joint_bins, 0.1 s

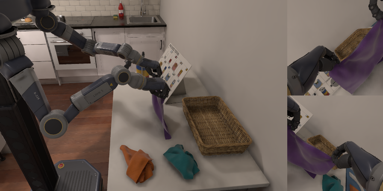R joints 29 36 -46 88 17 -54 11, 643 -133 1099, 37 9 -93, 90 21 38, 0, tips 16 48 121, 23 55 124, 6 55 124, -10 43 56, -22 42 51. L joints 32 50 -73 81 14 -46 40, 656 87 1067, 37 -9 -93, -90 21 -38, 0, tips 16 -61 116, 24 -50 124, 5 -41 118, -10 -43 56, -22 -42 51. Torso joints 746. Base. Camera 499 -874 1604, 7 83 -55, 100 -8 0

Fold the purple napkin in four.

130 123 127 130 126 129 127 0 128 128 128 128 128 128 128 128 128 128 128 128 128 128 128 131 125 124 131 124 129 130 0 128 128 128 128 128 128 128 128 128 128 128 128 128 128 128 128 128 128 128
